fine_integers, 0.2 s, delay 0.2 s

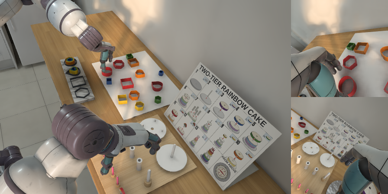R 518 -584 1127, 0 0 -100, 100 0 0, 119, tips 21 -14 152, 30 130 154, 6 130 155. L 757 73 934, 1 2 -100, -67 -74 -2, 69, tips 22 -13 153, 34 -103 155, 9 -102 154. Base. Camera 339 -887 1711, 42 58 -70, 84 -54 6
51777,-58363,112748,22206,22206,5,11900,2132,-1365,15189,2992,12959,15360,576,13025,15451,75654,7261,93376,-29170,11154,-59,6934,2176,-1274,15343,3361,-10277,15498,875,-10219,15444,0,0,0

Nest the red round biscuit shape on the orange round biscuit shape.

51794,-58384,112722,22203,22207,13,11900,2125,-1353,15192,2996,12954,15362,572,13023,15453,75757,7187,90762,-29160,11169,-50,6926,2179,-1287,15345,3363,-10253,15498,871,-10183,15445,-2,-7,0
